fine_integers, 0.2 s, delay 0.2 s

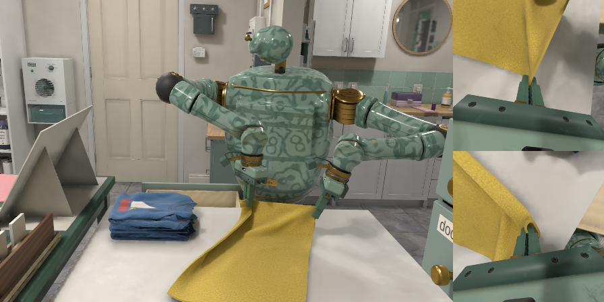R 390 -14 881, 3 -1 -100, -66 -75 -1, 3. L 386 191 878, 6 -34 -94, -99 -15 -1, 3. Base. Camera 1472 258 1346, -92 -29 -26, -31 95 3
39030,-1353,88131,-29368,11125,-540,297,38642,19112,87836,21879,-18918,4014,309,0,0,0

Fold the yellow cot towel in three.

35771,-1127,84550,-30104,9689,181,0,35296,19110,84611,21706,-18558,3433,0,1,-1,-1
